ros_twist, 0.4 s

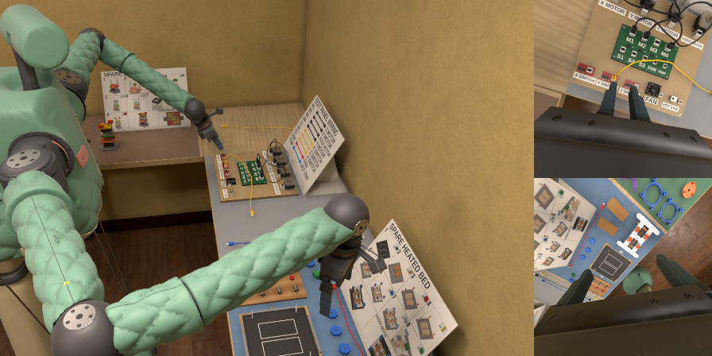R 728 -595 435, 0 0 -100, -65 -76 0, 110. L 593 559 141, 47 5 -88, 12 -99 0, 22. Base. Camera 424 -1306 1246, 16 81 -56, 98 -19 2

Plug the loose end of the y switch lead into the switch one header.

right_twist: {linear: {x: 0.005, y: -0.001, z: -0.003}, angular: {x: 0.00, y: 0.00, z: 0.00}}
right_gripper: {position: 0.110}
left_twist: {linear: {x: 0.056, y: -0.174, z: 0.065}, angular: {x: -0.30, y: 0.90, z: 0.85}}
left_gripper: {position: 0.022}
cmd_vel: {linear: {x: 0.000, y: 0.000}, angular: {z: 0.002}}
